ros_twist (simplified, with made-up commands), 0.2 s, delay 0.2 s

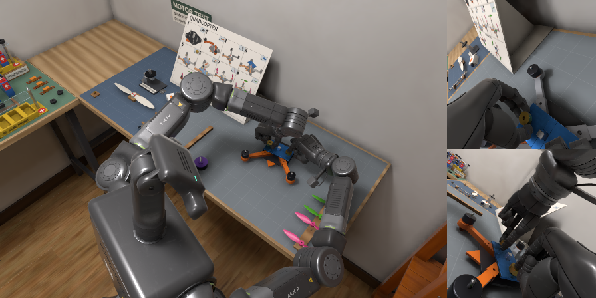R 608 127 46, 0 61 -79, -1 79 61, 0, tips 21 44 80, 17 51 125, 6 43 74, -10 40 66, -22 39 60. L 576 201 43, 0 -1 -100, -4 -100 1, 17, tips 15 -30 124, 24 -62 126, 6 -62 126, -10 -40 66, -21 -39 60. Base. Camera -11 -362 935, 37 54 -76, 82 -57 0

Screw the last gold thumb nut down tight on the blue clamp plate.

right_twist: {linear: {x: 0.000, y: 0.002, z: 0.000}, angular: {x: 0.00, y: 0.00, z: 0.00}}
right_gripper: {position: 0.000}
right_thumb: {thumb_x: 0.000, thumb_y: 0.000, thumb_z: 0.000}
right_index: {index_x: 0.000, index_y: 0.000, index_z: 0.000}
right_middle: {middle_x: 0.000, middle_y: 0.000, middle_z: 0.000}
right_ring: {ring_x: 0.000, ring_y: 0.000, ring_z: 0.000}
right_little: {little_x: 0.000, little_y: 0.000, little_z: 0.000}
left_twist: {linear: {x: -0.002, y: 0.002, z: 0.002}, angular: {x: -0.01, y: 0.00, z: 0.00}}
left_gripper: {position: 0.000}
left_thumb: {thumb_x: 0.003, thumb_y: -0.018, thumb_z: -0.003}
left_index: {index_x: 0.001, index_y: 0.012, index_z: -0.002}
left_middle: {middle_x: 0.000, middle_y: 0.004, middle_z: -0.005}
left_ring: {ring_x: 0.000, ring_y: 0.000, ring_z: -0.015}
left_little: {little_x: 0.000, little_y: 0.000, little_z: -0.014}
cmd_vel: {linear: {x: 0.000, y: 0.000}, angular: {z: 0.00}}
